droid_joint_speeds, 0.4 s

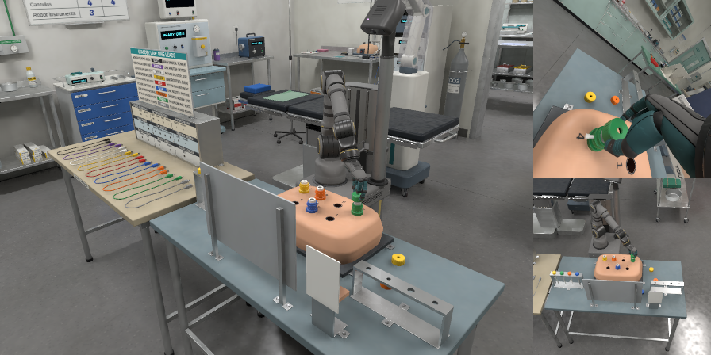R joints -51 -5 -4 121 16 29 -24, 309 323 183, 0 0 -100, 50 87 0, 21, tips 13 16 104, 12 61 105, 6 38 53. Torso joints 472. Base. Camera 1272 984 757, -60 -69 -40, -74 67 -4

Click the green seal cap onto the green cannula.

[0.00, 0.03, -0.01, 0.05, 0.06, -0.08, -0.07, 0.93, 0.000, 0.000, 0.000, 0.000, 0.000, 0.000, 0.000, 0.000, 0.000, 0.000, 0.000, 0.000, 0.000]
